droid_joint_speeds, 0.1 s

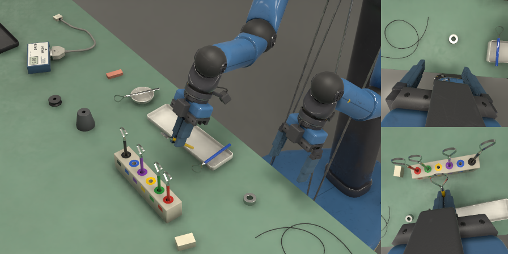R joints -28 38 80 -11 -93 21, 663 53 129, 44 3 -90, 8 -100 1, 7. L joints 6 0 132 3 -109 -5, 464 248 96, 39 0 -92, 0 -100 0, 94. Torso joints 635. Camera 1256 1006 1227, -40 -61 -68, -83 55 0

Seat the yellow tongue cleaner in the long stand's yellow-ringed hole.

[-0.06, -0.09, -0.07, -0.33, 0.83, 0.13, 1.00, 0.00, 0.00, 0.00, 0.00, 0.00, 0.00, 0.00, 0.000]
